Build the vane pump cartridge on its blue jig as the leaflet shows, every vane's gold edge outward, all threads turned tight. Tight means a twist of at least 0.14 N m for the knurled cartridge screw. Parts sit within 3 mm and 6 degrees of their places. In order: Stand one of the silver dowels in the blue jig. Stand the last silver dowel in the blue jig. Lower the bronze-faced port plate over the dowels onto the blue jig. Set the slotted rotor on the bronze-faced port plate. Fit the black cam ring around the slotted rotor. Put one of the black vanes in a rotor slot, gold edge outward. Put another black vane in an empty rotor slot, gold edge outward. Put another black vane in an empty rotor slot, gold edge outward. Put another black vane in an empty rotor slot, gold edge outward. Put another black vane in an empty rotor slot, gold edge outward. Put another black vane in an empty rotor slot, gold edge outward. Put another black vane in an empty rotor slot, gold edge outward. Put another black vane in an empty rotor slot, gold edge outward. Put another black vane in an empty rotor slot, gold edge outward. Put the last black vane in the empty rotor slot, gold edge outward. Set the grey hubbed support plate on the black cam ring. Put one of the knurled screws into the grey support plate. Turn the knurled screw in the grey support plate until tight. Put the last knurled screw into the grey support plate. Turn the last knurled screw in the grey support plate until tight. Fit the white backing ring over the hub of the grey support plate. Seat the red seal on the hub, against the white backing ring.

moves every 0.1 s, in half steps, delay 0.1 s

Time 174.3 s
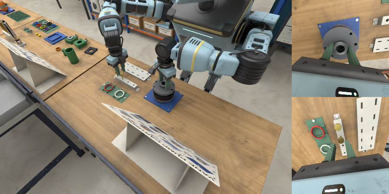C551 R454651421500600500562500579030e446588498 L513649389498600499449500586043e582593355

L497504500
L498502501
L498500501
hold
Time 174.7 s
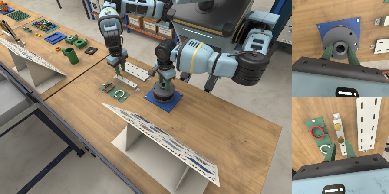C551 R454651421500600500562500579030e446588498 L513651389499600499449500586043e582594355

hold
L500492500500500500500
hold
hold
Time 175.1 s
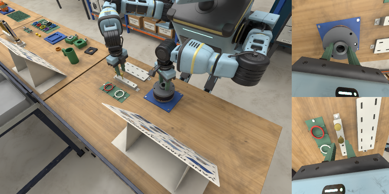C551 R454651421500600500562500579030e446588498 L513651389499600500449499586043e582594355

hold
R500506506 L498500501500500500521
R498510510500502500500
R496508508
R498504501 L500500500
